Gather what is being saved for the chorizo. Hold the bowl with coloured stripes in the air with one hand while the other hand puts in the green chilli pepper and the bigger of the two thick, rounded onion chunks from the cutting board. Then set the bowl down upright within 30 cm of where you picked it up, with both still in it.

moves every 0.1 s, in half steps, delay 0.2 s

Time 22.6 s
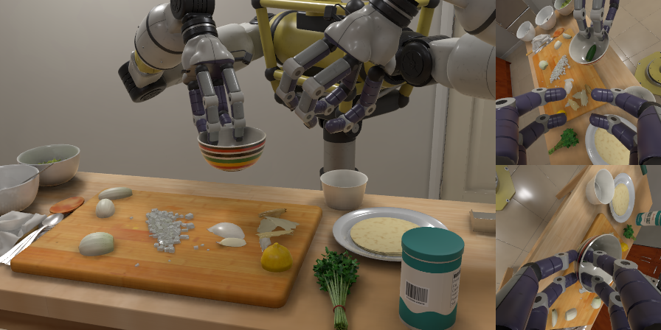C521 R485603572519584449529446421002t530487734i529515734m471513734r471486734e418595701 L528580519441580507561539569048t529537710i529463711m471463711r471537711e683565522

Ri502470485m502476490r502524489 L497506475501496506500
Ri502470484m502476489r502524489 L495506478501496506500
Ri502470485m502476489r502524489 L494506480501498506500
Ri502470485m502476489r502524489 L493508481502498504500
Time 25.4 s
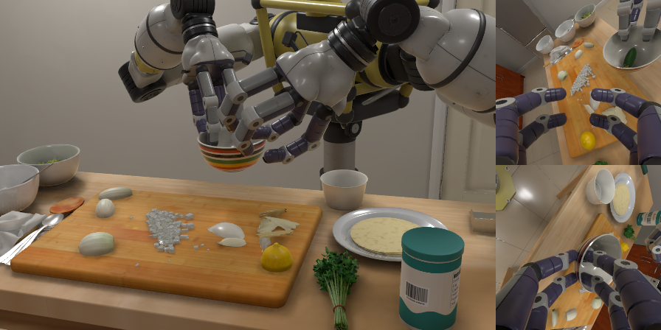C521 R485603572519584449529446421002t530487734i529515734m471513735r471486734e418595701 L497586505429569513558547566048t529537710i529463711m471463711r471537711e656588510

Ri502469484m502476489r502524489 L471494505494502501500e477488492
Ri502469484m502476489r502524489 L472494506497502501500e478488493
Ri502469484m502476489r502524489 L475494505496502502500e480488494
Ri502469484m502476489r502524489 L474492507494504501500e480488494
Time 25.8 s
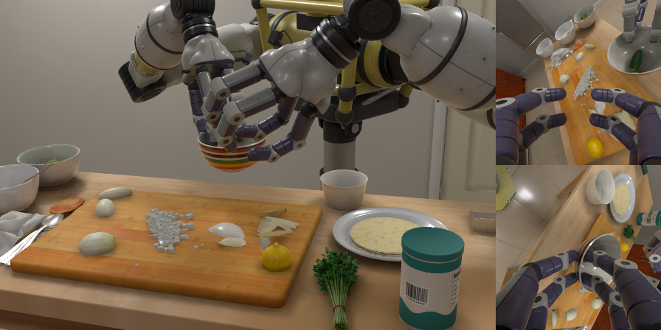C521 R485603572519584449529446421002t530487734i529515734m471513735r471486734e418595701 L490584506429569513560549563048t529537710i529463711m471463711r471537711e650586508

Ri502469484m502476489r502524489 L474494507494504501500e480488494
Ri502469484m502476489r502524489 L475492505494502501500e482484495
Ri502469484m502476489r502524489 L478492505e482486495
Ri502469484m502476489r502524489 L478490505494502501500e483486496
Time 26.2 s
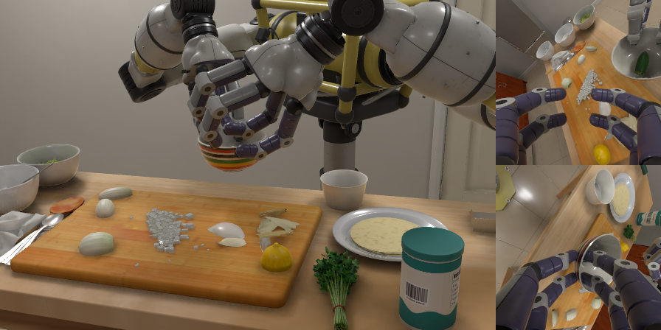C521 R485603572519584449529446421002t530487734i529515734m471513735r471486734e418595701 L484583507429570513562551560048t529537710i529463711m471463711r471537711e645583507

Ri502469484m502476489r502524489 L478494505e483486496
Ri502469484m502476489r502524489 L481492504496502500500e483486496
Ri502469484m502476489r502524489 L482494505496502500500e488486497
Ri502469484m502476489r502524489 L483492504494502501500e489484498
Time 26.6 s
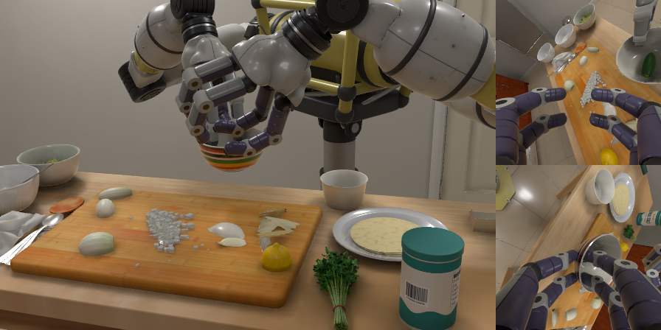C521 R485602572519584449529446421002t530487734i529515734m471513735r471486734e418595701 L480581508430570512562553557048t529537710i529463711m471463711r471537711e641580506

Ri502469484m502476489r502524489 L483492504e488484497
Ri502469484m502476489r502524489 L485492505496500500500e489486498
Ri502469484m502476489r502524489 L486494503496500500500e488490497
Ri502469484m502476489r502524489e498500503 L487492501496502500500e489486498
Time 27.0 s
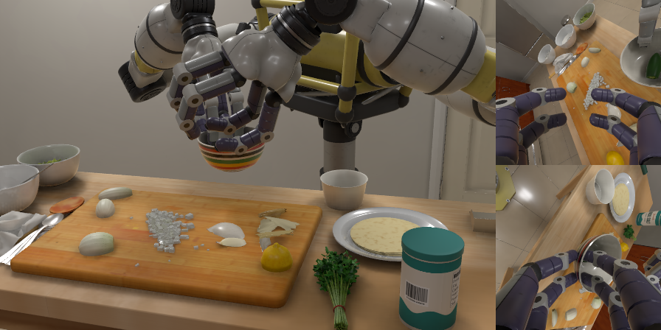C521 R485603572519584449529446421002t530487734i529515734m471513735r471486734e418595701 L476580509430571511564555555048t529537710i529463711m471463711r471537711e638577505

Ri502469484m502476489r502524489 L491494503496502500500e491488499
Ri502469484m502476489r502524489 L489494502e491492499
Ri502469484m502476489r502524489 L491494503497500501500e496492500
Ri502469484m502476489r502524489 L492496502497500501500e496492500
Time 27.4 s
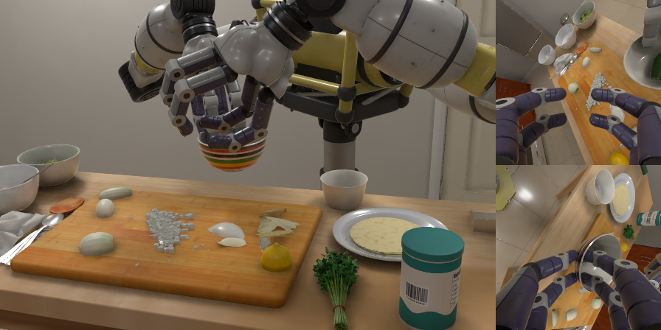C521 R485603572519584449529446421002t530487734i529515734m471513735r471486734e418595701 L473579510431572509565556552048t529537710i529463711m471463711r471537711e635574505

Ri502469484m502476489r502524489 L492496502497500501500e493488500
Ri502469484m502476489r502524489 L493496500
Ri502469484m502476489r502524489 L494496501497502501500
Ri502469484m502476489r502524489
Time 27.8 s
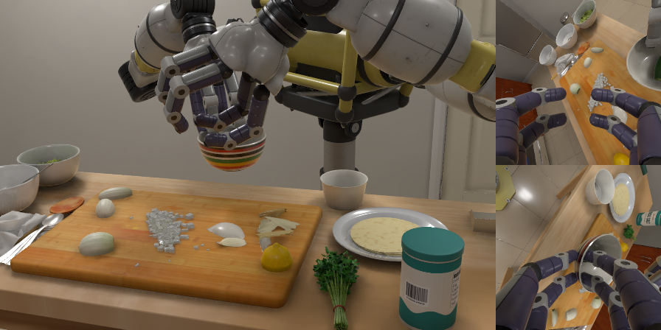C521 R485603572519584449529446421002t530487734i529515734m471513735r471486734e418595701 L471578510431572508565557551048t529537710i529463711m471463711r471537711e634572505

Ri502469484m502476489r502524489 L499498502498500499500
Ri502469484m502476489r502524489 L497498501
Ri502469484m502476489r502524489
Ri502469484m502476489r502524489
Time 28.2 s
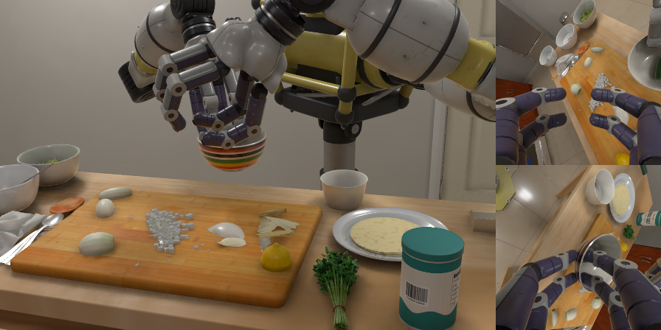C521 R485603572519584449529446421002t530487734i529515734m471513735r471486734e418595701 L471577510431572507565557550048t529537710i529463711m471463711r471537711e633572505

Ri502469484m502476489r502524489
Ri502469484m502476489r502524489
Ri502469484m502476489r502524489
Ri502469484m502476489r502524489 L500502500
Ri502469484m502476489r502524489 L488512497499500494500
Ri502469484m502476489r502524489 L471526493499500487500e453490496
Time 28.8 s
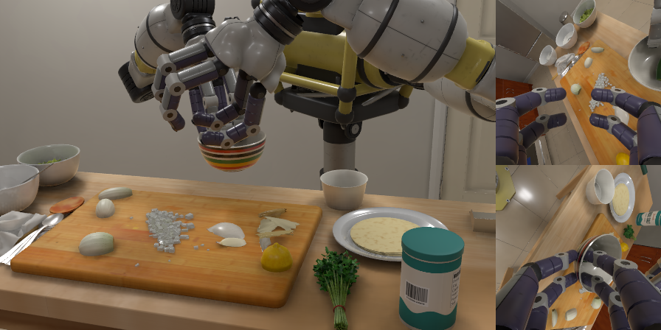C521 R485603572519584449529446421002t530487734i529515734m471513735r471486734e418595701 L470577510431572507565557550048t529537710i529463711m471463711r471537711e632572505

Ri502469484m502476489r502524489 L447542490497500479500e419482496
Ri502469484m502476489r502524489 L433554490496500473500
Ri502469484m502476489r502524489 L422566488494498468500
Ri502469484m502476489r502524489 L417568485493496467500
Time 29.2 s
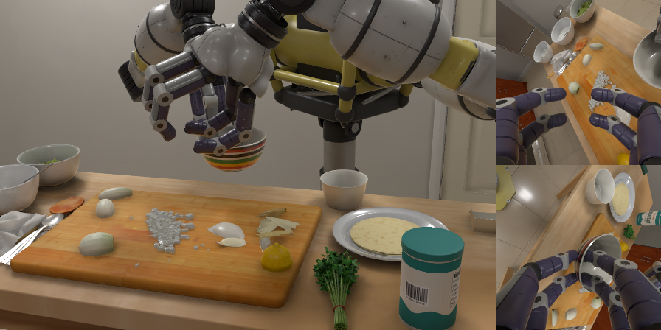C521 R485602572519584449529446421002t530487734i529515734m471513735r471486734e418595701 L463584508439579507571550549048t529537710i529463711m471463711r471537711e617569504

Ri502469484m502476489r502524489 L419568486493498467500
Ri502469484m502476489r502524489 L419568486490498467500
Ri502469484m502476489r502524489 L416572487490496467500
Ri502469484m502476489r502524489 L416572487490496467500e353468555
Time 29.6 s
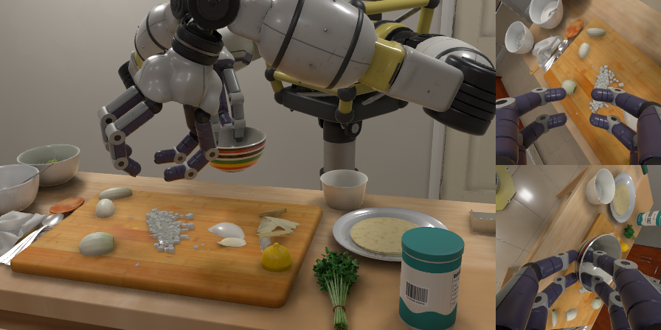C521 R485603572519584449529446421002t530487734i529515734m471513735r471486734e418595700 L447600505461592506582532547048t529537710i529463711m471463711r471537711e585566508

Ri502469484m502476489r502524489 L424568489489498469500e359462564
Ri502469484m502476489r502524489 L433562490488498474500e378458569
Ri502469484m502476489r502524489 L444554490488496478500e394466570
Ri502469484m502476489r502524489 L454546490489496481500
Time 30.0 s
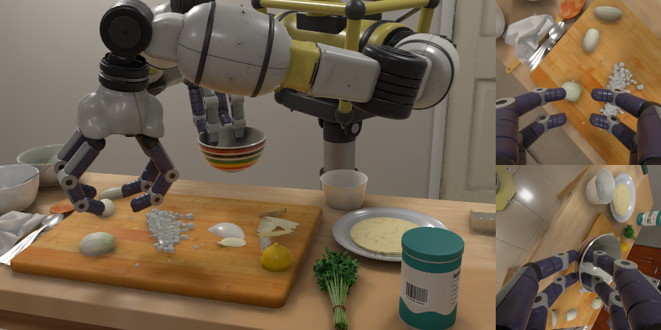C521 R485603572519584450529446421002t530487734i529515734m471513735r471486734e418595701 L431615502484599504588512546048t529537710i529463711m471463711r471537711e553559523

Ri502469484m502476489r502524489 L469534492489498488500
Ri502469484m502476489r502524489 L483520496
Ri502469484m502476489r502524489
Ri502469484m502476489r502524489 L500496500
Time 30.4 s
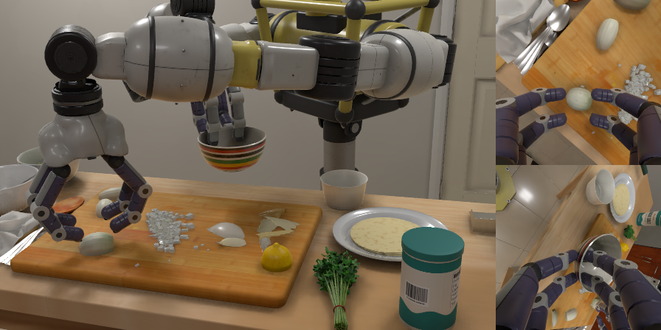C521 R485603572519584449529446421002t530487734i529515734m471513735r471486734e418595701 L424625500498600501588502547048t529537710i529463711m471463711r471537711e537558535

Ri502469484m502476489r502524489 L500498500497500501500
Ri502469484m502476489r502524489
Ri502469484m502476489r502524489
Ri502469484m502476489r502524489 L500508500
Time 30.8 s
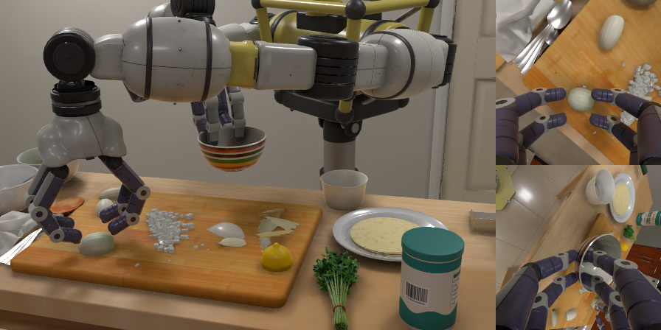C521 R485603572519584449529446421002t530487734i529515734m471513735r471486734e418595701 L424625500497600498588503547048t529537710i529463711m471463711r471537711e538558534

Ri502469484m502476489r502524489 L502522501500504500500
Ri502469484m502476489r502524489 L502530501500506500500
Ri502469484m502476489r502524489 L503530499500504500500
Ri502469484m502476489r502524489 L503524502500504500500
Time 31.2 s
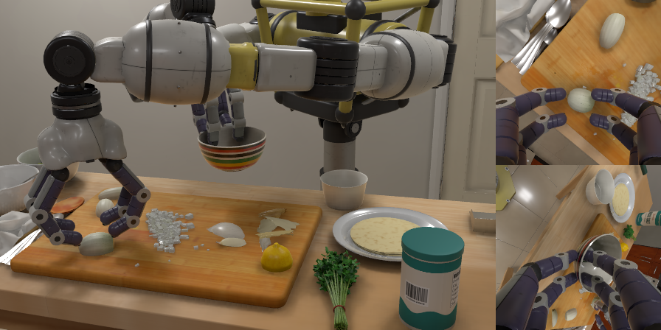C521 R485603572519584449529446421002t530487734i529515734m471513735r471486734e418595701 L424628500497600498589503545048t529537710i529463711m471463711r471537711e539560533

Ri502469484m502476489r502524489 L503522502
Ri502469484m502476489r502524489 L502516501502502501500
Ri502469484m502476489r502524489 L500508500502502501500
Ri502469484m502476488r502524489
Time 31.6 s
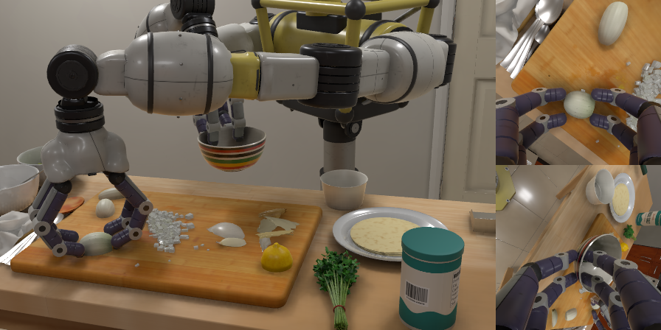C521 R485603572519584449529446421002t530487734i529515734m471513735r471486734e418595701 L424633500497600498590503543048t529537710i529463711m471463711r471537710e540562531

Ri502469484m502476488r502524489
Ri502469484m502476489r502524489 Lt500500501
Ri502469484m502476489r502524489
Ri502469484m502476489r502524489 Lt500493501i500507500m500507500r500493501
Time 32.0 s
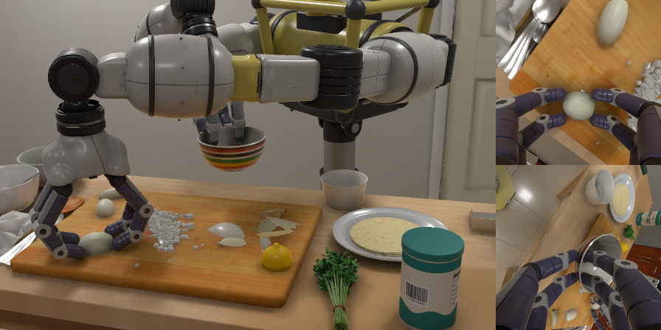C521 R485603572519584449529446421002t530487734i529515734m471513734r471486734e418595701 L424633500497600498590503543048t529537710i529463711m471463711r471537710e540562531

Ri502469484m502476489r502524489 Lt500488500i500512500m500512500r500488500
Ri502469484m502476489r502524489 Lt500489500i500512500m500512500r500488500
Ri502469484m502476489r502524489 Lt500502499i500503498m500502498r500498499
Ri502469484m502476489r502524489 Lt500500497i500507495m500506495r500494496
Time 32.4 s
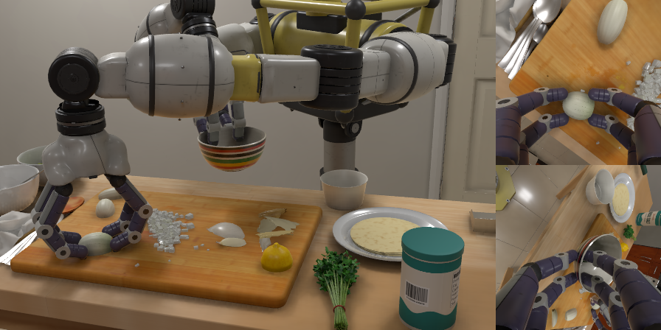C521 R485603572519584449529446421002t530487734i529515734m471513735r471486734e418595701 L425633500497600498590503543037t530530712i529467713m471468713r471533712e540562531

Ri502469484m502476489r502524489 Lt500498496i500511493m500510493r500490494
Ri502469484m502476489r502524489 Lt500496497r500488495
Ri502469484m502476489r502524489 Lt500496498
Ri502469484m502476489r502524489
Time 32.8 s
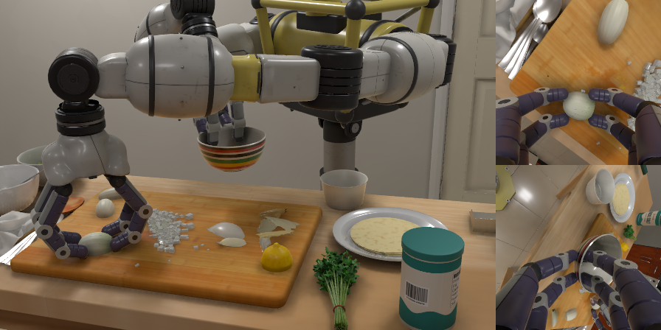C521 R485603572519584449529446421002t530487734i529515734m471513735r471486734e418595701 L424633500497600498590503543037t530531709i529468711m471469710r471534711e540562531

Ri502469484m502476489r502524489
Ri502469484m502476489r502524489
Ri502469484m502476489r502524489 L502498501
Ri502469484m502476489r502524489 L505480503501500503500
Ri502469484m502476489r502524489 L512456508500502507500
Ri502469484m502476489r502524489 L526428512501504513500
Ri502469484m502476489r502524489 L540418519504504517500
Ri502469484m502476489r502524489 L559418526505504518500
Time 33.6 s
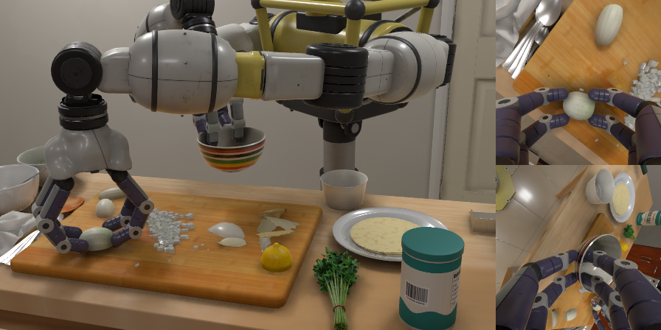C521 R485603572519584449529446421002t530487734i529515734m471513735r471486734e418595701 L426627501494600498591507542037t530531709i529468711m471469710r471534711e548559526

Ri502469484m502476489r502524489 L574428533507504519500
Ri502469484m502476489r502524489 L582430536508504517500
Ri502469484m502476489r502524489 L586436536509504515500
Ri502469484m502476489r502523489 L587440539510506514500e617496466
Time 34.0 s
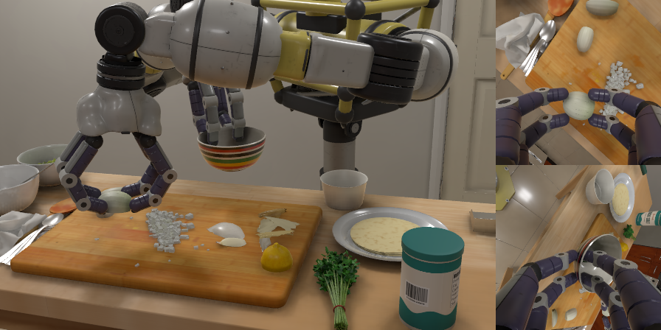C521 R485602572519584449529445421002t530487734i529515734m471513735r471486734e418595701 L441608508478597498589522539037t530531709i529468711m471469710r471534711e574555514

Ri502469484m502476489r502523489 L589444538510506514500
Ri502469484m502477489r502524489 L591448539510506511500
Ri502469484m502477489r502524489 L593458543510506506500
Ri502469484m502476489r502523489 L593468543514506493500
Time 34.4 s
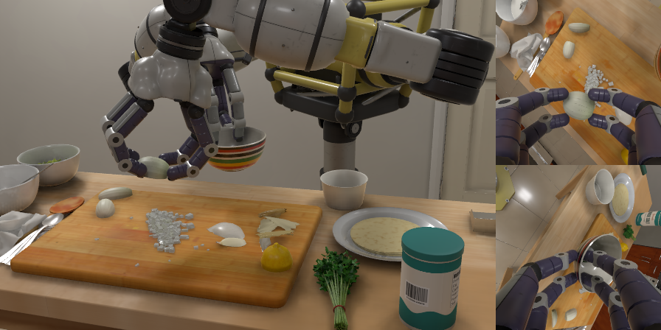C521 R485603572519584449529445421002t530487734i529515734m471513734r471486734e418595701 L457597516466594500587531537037t530531709i529468711m471469710r471534711e600555507

Ri502469484m502476489r502523489 L592478542520506477500e523484501
Ri502469484m502476489r502523489 L591486544522506469500
Ri502469484m502477489r502524489 L591494547522506469500
Ri502469484m502477489r502524489 L587498553519506470500
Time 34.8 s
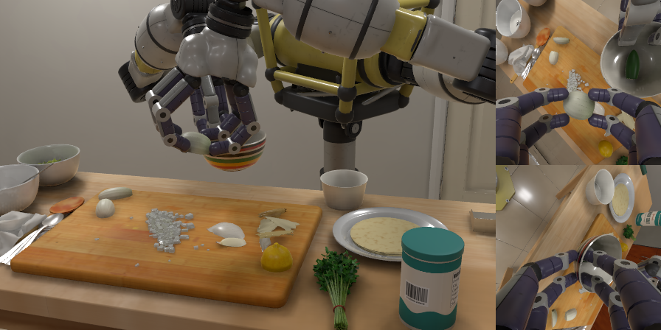C521 R485603572519584449529446421002t530487734i529515734m471513734r471486734e418595701 L477591526471595509590524537037t530531709i529468711m471469710r471534711e611554506

Ri502469484m502477489r502523489 L570502564514506471500e489490502
Ri502469484m502476489r502523489 L536506578497504475500e460474507
Ri502469484m502476489r502523489 L504508583482502479500e433466512
Ri502469484m502477489r502523489 L485514571479502484500t500498500r500488495e430470512
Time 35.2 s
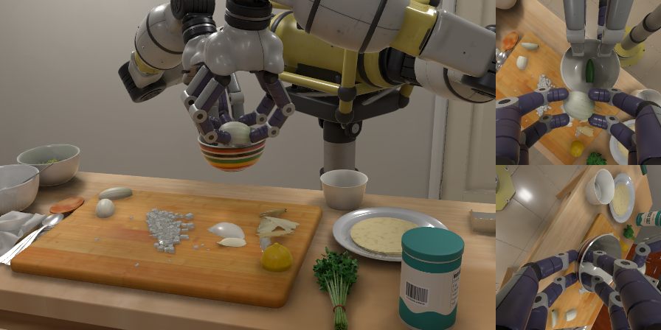C521 R485603572519584449529446421002t530487734i529515734m471513734r471486734e418595701 L495592539488597519593504536037t530531709i529468711m471469710r471534711e612553506

Ri502469484m502477489r502523489 L483522549486502489500e443480511
Ri502469484m502477489r502523489 L490526527e468496506
Ri502469484m502477489r502523489 L495524516t500497499i500510495m500508497e488508500
Ri502469484m502477489r502523489 Le498506499
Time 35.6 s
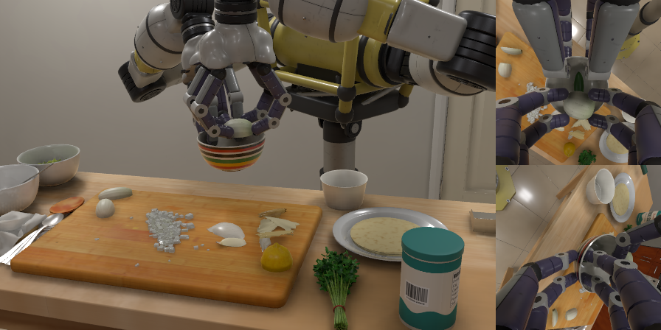C521 R485603572519584449529446421002t530487734i529515734m471513734r471486734e418595701 L493596552497600505594501535037t530531710i529468711m471470710r471534711e600548508

Ri502469484m502477489r502523489
Ri502469484m502477489r502523490 Lr500487494
Ri502469484m502477490r502523490 L500500500
Ri502469484m502477489r502523489 Lt500498499i500507496m500506498r500491496
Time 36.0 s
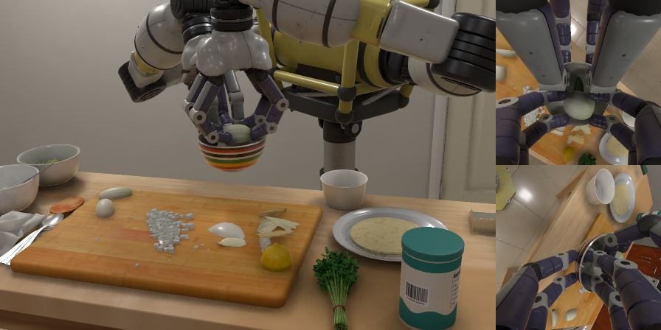C521 R485603572519584449529446421002t530487734i529515734m471513734r471486734e418595701 L493598553498600506594500535036t530531710i529469711m471470710r471534711e600549508

Ri502469484m502477489r502524489 Lt500499500i500502499m500502500r500497499
Ri502469484m502477489r502523489 Lt500501500i500499500m500499500r500501500
Ri502469484m502477489r502523489 Lt500504500i500496500m500496500r500504501
Ri502469484m502477489r502523489 Lt500505500i500495500m500495500r500505503
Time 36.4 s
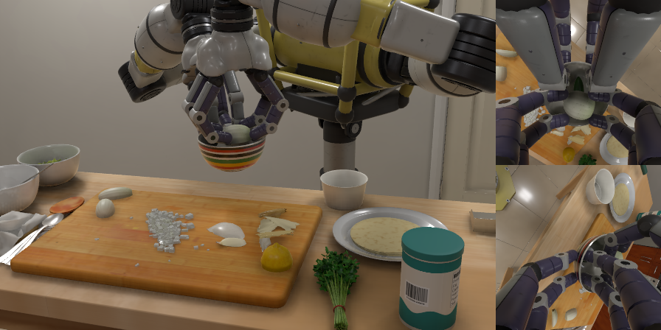C521 R485603572519584449529446421002t530487734i529515734m471513735r471486734e418595701 L492598553497600507594500535036t530531710i529468711m471470710r471533711e600549508

Ri502469484m502476489r502523490 Lt500504500m500495500r500503500
Ri502469484m502476489r502523489 Lt500502500r500500499
Ri502469484m502477489r502523489 Li500499500m500498500
Ri502469484m502477489r502523489 Lt500501500
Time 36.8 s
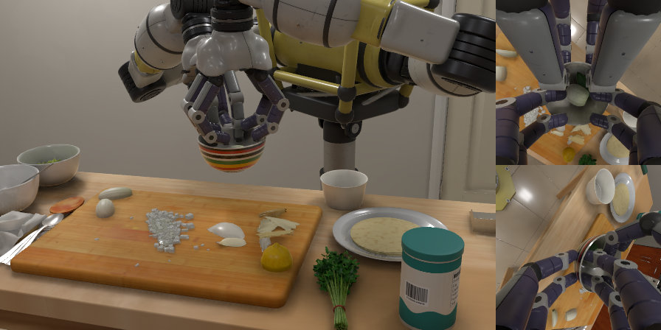C521 R485603572519584449529446421002t530487734i529515734m471513735r471486734e418595701 L492598553497600507594500535046t530535710i529464711m471465710r471537712e600549508

Ri502469484m502477489r502523489 Lm500499501
Ri502469483m502477489r502523489
Ri502469483m502477489r502523489
Ri502469484m502477489r502523490
Ri502469484m502477489r502523490 L501498498t500502505i500493514m500493514r500507514
Ri502469484m502477489r502523489 L504488491501494503500t500509520i500484524m500485524r500516524
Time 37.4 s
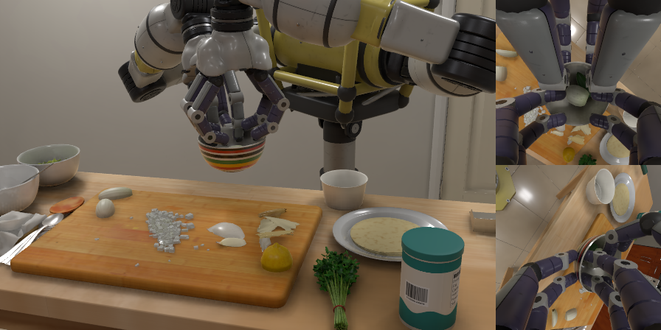C521 R485603572519584449529446421002t530487734i529515734m471513735r471486734e418595701 L492598553497600507594500535048t530537710i529463711m471462711r471537711e600549508

R502500504i502469484m502476489r502523489 L510476480501486506500t500514523m500487520
R510506514496502500500i502468484m502475489r502523490 L519466470503478509500m500493510r500511513
R519516526496504500500i502468483m502475488r502523490 L525464461503474514500t499509507m500498503r500506506
R527530536498506499500i502468483m502475488r502523490 L534464455503472514500t499503500m500500501r500501501
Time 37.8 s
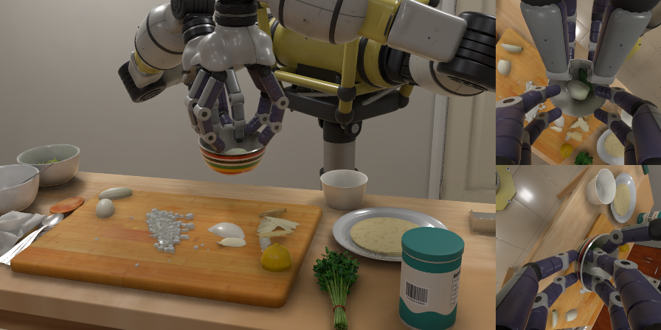C521 R486604573518584449529446421002t530487734i529515734m471514735r471487734e418596701 L494593549493599507590503544077t530549734i529447734m471447734r471553735e606549507

R531540541499508497500i502468483m502475488r502523490 L542466449503470514500r500498498
R528550537499506497500i502468483m502475489r502523490 L546468446503468514500m500500499e591506499
R522556528500504500500i502468483m502475489r502523490 L548470448503468514500r500499498
R513554518i502468484m502475489r502523490 L547472449503470514500
